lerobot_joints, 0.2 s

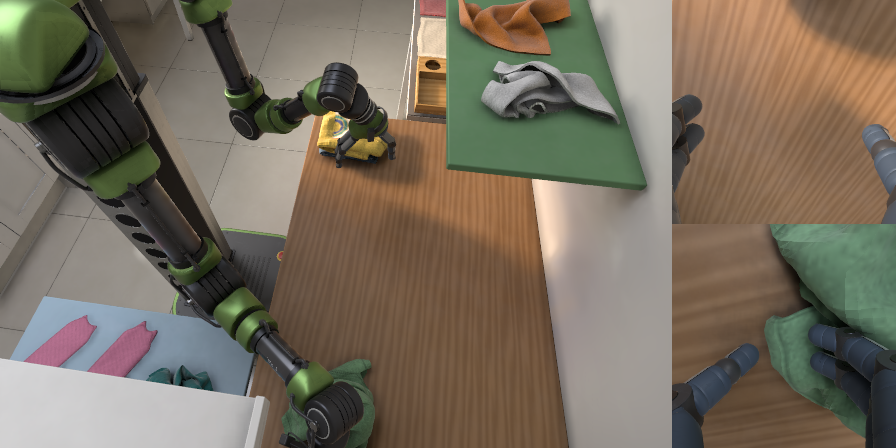R joints 36 15 88 -33 -84 -120, 459 -565 829, 1 3 -100, 15 99 3, 37, tips 0 -27 146, 12 26 147, -12 27 147. L joints -25 6 130 -25 -101 -153, 460 93 992, 0 0 -100, 97 25 0, 119, tips 0 69 145, 12 -67 147, -12 -68 146. Torso joints 626. Base. Camera 481 -572 1766, -7 51 -86, 99 14 0
{"right_j1.pos": 36.0, "right_j2.pos": 15.2, "right_j3.pos": 87.6, "right_j4.pos": -33.3, "right_j5.pos": -83.8, "right_j6.pos": -119.6, "right_grip.pos": 29, "right_thumb_x.pos": 0.0, "right_thumb_y.pos": -27.5, "right_thumb_z.pos": 145.7, "right_index_x.pos": 11.5, "right_index_y.pos": 26.0, "right_index_z.pos": 146.7, "right_middle_x.pos": -11.5, "right_middle_y.pos": 26.8, "right_middle_z.pos": 146.8, "left_j1.pos": -25.1, "left_j2.pos": 5.5, "left_j3.pos": 129.9, "left_j4.pos": -24.8, "left_j5.pos": -101.2, "left_j6.pos": -152.8, "left_grip.pos": 94, "left_thumb_x.pos": 0.0, "left_thumb_y.pos": 68.6, "left_thumb_z.pos": 145.4, "left_index_x.pos": 11.5, "left_index_y.pos": -66.9, "left_index_z.pos": 146.7, "left_middle_x.pos": -11.5, "left_middle_y.pos": -67.6, "left_middle_z.pos": 146.5, "t1.pos": 626.1, "forward.pos": 0.0, "left.pos": 0.0, "turn_left.pos": 0.0}

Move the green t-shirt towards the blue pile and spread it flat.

{"right_j1.pos": 36.1, "right_j2.pos": 15.1, "right_j3.pos": 87.2, "right_j4.pos": -33.3, "right_j5.pos": -83.4, "right_j6.pos": -119.3, "right_grip.pos": 29, "right_thumb_x.pos": 0.0, "right_thumb_y.pos": -27.5, "right_thumb_z.pos": 145.8, "right_index_x.pos": 11.5, "right_index_y.pos": 25.7, "right_index_z.pos": 146.6, "right_middle_x.pos": -11.5, "right_middle_y.pos": 26.5, "right_middle_z.pos": 147.5, "left_j1.pos": -25.1, "left_j2.pos": 5.5, "left_j3.pos": 129.9, "left_j4.pos": -24.8, "left_j5.pos": -101.2, "left_j6.pos": -152.8, "left_grip.pos": 94, "left_thumb_x.pos": 0.0, "left_thumb_y.pos": 67.9, "left_thumb_z.pos": 145.9, "left_index_x.pos": 11.5, "left_index_y.pos": -66.7, "left_index_z.pos": 146.8, "left_middle_x.pos": -11.5, "left_middle_y.pos": -67.8, "left_middle_z.pos": 146.4, "t1.pos": 626.1, "forward.pos": 0.0, "left.pos": 0.1, "turn_left.pos": 0.0}
